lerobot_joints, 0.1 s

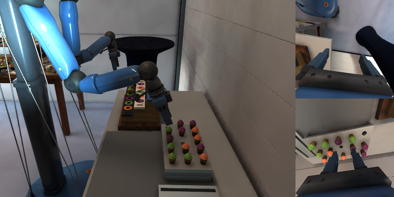R joints 13 19 92 6 -88 -13, 617 -319 174, 39 1 -92, -1 100 1, 43. L joints 53 -9 124 7 -109 -51, 283 442 148, 15 0 -99, 0 100 1, 94. Torso joints 831. Base. Camera 540 -1088 638, -1 90 -44, 100 2 1
{"right_j1.pos": 13.2, "right_j2.pos": 18.6, "right_j3.pos": 91.8, "right_j4.pos": 5.6, "right_j5.pos": -88.1, "right_j6.pos": -12.8, "right_grip.pos": 45, "left_j1.pos": 53.0, "left_j2.pos": -9.4, "left_j3.pos": 123.7, "left_j4.pos": 6.9, "left_j5.pos": -108.9, "left_j6.pos": -50.5, "left_grip.pos": 100, "t1.pos": 831.4, "forward.pos": 0.0, "left.pos": 0.0, "turn_left.pos": 0.0}

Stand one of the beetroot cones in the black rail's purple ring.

{"right_j1.pos": 15.0, "right_j2.pos": 19.8, "right_j3.pos": 84.7, "right_j4.pos": 6.1, "right_j5.pos": -82.1, "right_j6.pos": -15.2, "right_grip.pos": 45, "left_j1.pos": 53.2, "left_j2.pos": -9.3, "left_j3.pos": 123.6, "left_j4.pos": 7.0, "left_j5.pos": -108.9, "left_j6.pos": -50.7, "left_grip.pos": 100, "t1.pos": 831.4, "forward.pos": 0.0, "left.pos": 0.1, "turn_left.pos": 0.0}
